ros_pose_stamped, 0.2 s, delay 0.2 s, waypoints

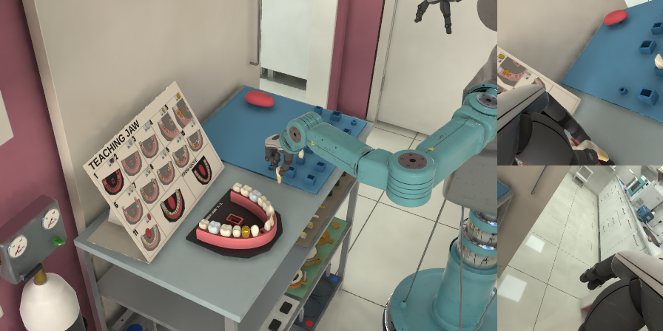R 400 -330 272, 0 0 -100, 98 -20 0, 96, tips 15 -12 123, 21 106 124, 4 106 125. L 478 451 136, 0 -1 -100, -96 26 0, 0, tips 15 -35 124, 16 -57 125, 6 -44 65. Base. Camera -174 1494 1133, 45 -63 -63, -81 -59 1
right_pose: {position: {x: 0.4002, y: -0.3297, z: 0.2718}, orientation: {x: -0.774, y: -0.633, z: 0.000, w: 0.000}}
right_gripper: {position: 0.0960}
right_thumb: {thumb_x: 0.0150, thumb_y: -0.0120, thumb_z: 0.1231}
right_index: {index_x: 0.0212, index_y: 0.1056, index_z: 0.1243}
right_middle: {middle_x: 0.0041, middle_y: 0.1063, middle_z: 0.1253}
left_pose: {position: {x: 0.4775, y: 0.4508, z: 0.1361}, orientation: {x: 0.606, y: -0.795, z: 0.003, w: 0.003}}
left_gripper: {position: 0.0003}
left_thumb: {thumb_x: 0.0152, thumb_y: -0.0354, thumb_z: 0.1238}
left_index: {index_x: 0.0162, index_y: -0.0569, index_z: 0.1252}
left_middle: {middle_x: 0.0065, middle_y: -0.0444, middle_z: 0.0652}
base: {forward: 0.0000, left: 0.0000, turn_left: 0.000}

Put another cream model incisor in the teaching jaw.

right_pose: {position: {x: 0.4004, y: -0.3295, z: 0.2722}, orientation: {x: -0.774, y: -0.633, z: 0.001, w: 0.000}}
left_pose: {position: {x: 0.4583, y: 0.5053, z: 0.1360}, orientation: {x: 0.585, y: -0.811, z: -0.001, w: 0.002}}
left_gripper: {position: 0.0000}
left_thumb: {thumb_x: 0.0158, thumb_y: -0.0403, thumb_z: 0.1224}
left_index: {index_x: 0.0167, index_y: -0.0526, index_z: 0.1242}
left_middle: {middle_x: 0.0064, middle_y: -0.0443, middle_z: 0.0658}
base: {forward: 0.0001, left: 0.0001, turn_left: 0.000}
